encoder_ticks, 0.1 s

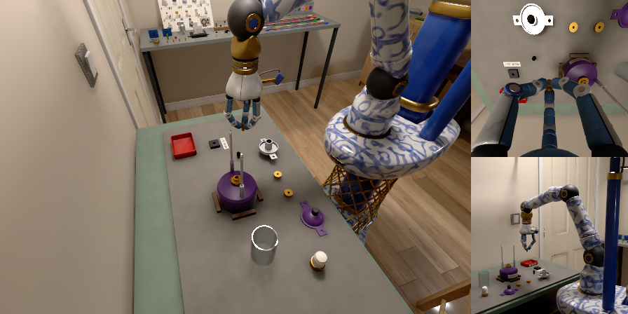R joints 13 22 3 88 -2 69 -56, 532 -90 198, 1 -1 -100, 69 72 0, 8, tips 0 -11 146, 9 5 147, -12 6 146. Torso joints 529. Base. Camera 804 342 567, -35 -62 -70, -86 51 -2
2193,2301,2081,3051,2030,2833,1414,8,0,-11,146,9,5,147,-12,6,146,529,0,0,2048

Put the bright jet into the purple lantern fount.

2145,2300,2095,2998,2027,2890,1474,0,0,-2,141,-4,-2,139,2,-1,139,529,0,0,2048
